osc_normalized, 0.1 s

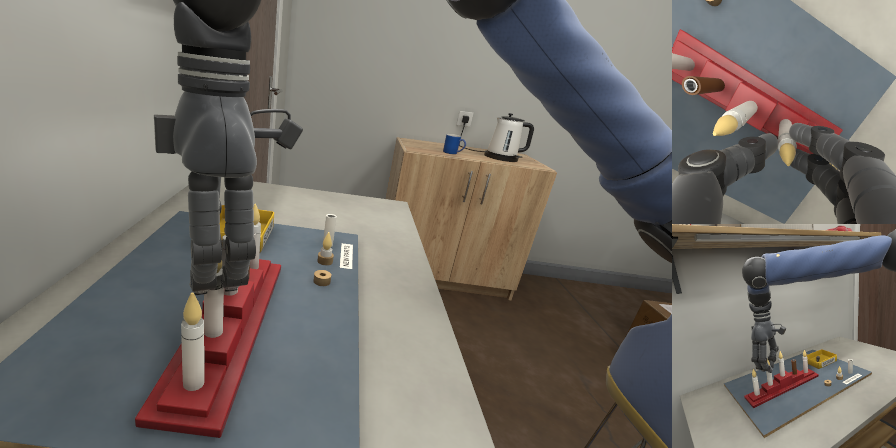R 838 42 981, 0 1 -100, -42 91 1, 10, tips 0 -18 177, 15 15 178, -15 14 178. Camera 738 411 1198, -5 -92 -38, -99 1 12

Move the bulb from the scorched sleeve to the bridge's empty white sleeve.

[0.004, 0.004, 0.000, 0.000, 0.001, 0.296, 0.76, 0.000, -0.012, 0.000, 0.000, 0.016, 0.000, 0.000, 0.017, 0.000]
